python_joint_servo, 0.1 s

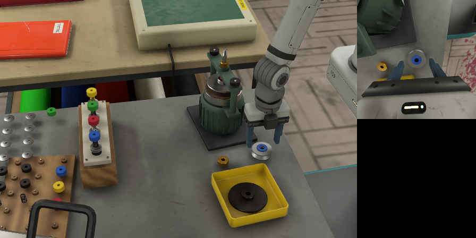R joints -23 34 120 0 26 114, 474 179 50, 0 0 -100, -100 1 0, 68. Torso joints 488. Base. Camera 920 1184 1020, -16 -75 -64, -98 21 0
arm.servo_j([-0.409, 0.592, 2.095, 0.000, 0.453, 1.993])
arm.gripper.move(0.068)
torso.move(0.488)
base.move(0.000, 0.000, 0.000)

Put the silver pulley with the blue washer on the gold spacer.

arm.servo_j([-0.409, 0.608, 2.094, 0.000, 0.439, 1.993])
